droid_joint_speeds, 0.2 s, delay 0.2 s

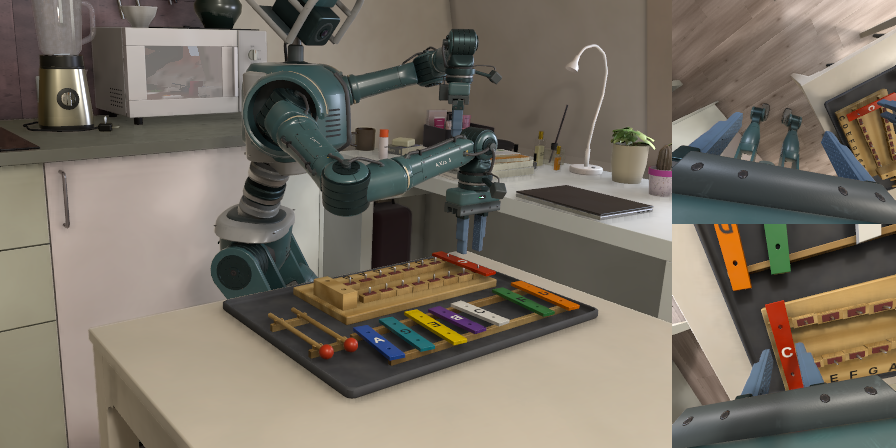R joints 56 55 -52 104 73 -103 88, 450 -295 925, 0 -1 -100, -74 -68 1, 33. L joints 105 14 -80 91 -75 103 -100, 416 2 1113, 0 0 -100, 0 -100 0, 110. Torso joints 392. Base. Camera 369 -1697 1334, -13 96 -26, 99 14 2

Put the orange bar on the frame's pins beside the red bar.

[0.27, -0.27, -0.04, -1.02, -0.20, 0.07, -0.64, 0.70, 0.00, 0.00, 0.00, 0.00, 0.00, 0.00, 0.00, 0.00, 0.000, 0.000, 0.000, 0.00]
